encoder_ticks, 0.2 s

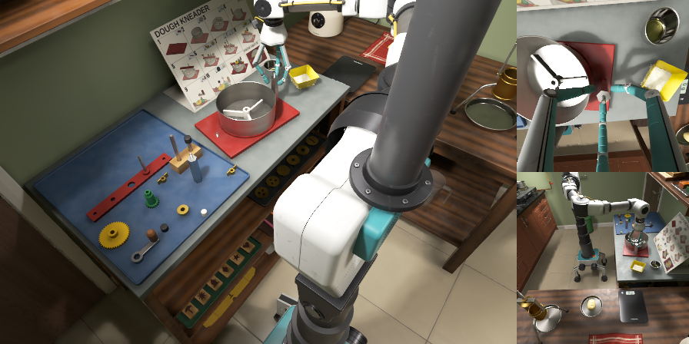R joints 85 71 -92 93 88 -82 148, 540 -521 953, 0 0 -100, -59 -81 0, 34, tips 0 -23 199, 20 12 200, -20 12 199. Torso joints 425. Base. Camera -73 263 1677, 43 -47 -78, -77 -63 -5
3010,2861,999,3110,3044,1111,3737,34,0,-23,199,20,12,200,-20,12,199,425,0,0,2048

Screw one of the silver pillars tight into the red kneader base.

3021,2862,986,3110,3047,1115,3314,34,0,-23,199,20,12,200,-20,12,199,424,0,0,2048
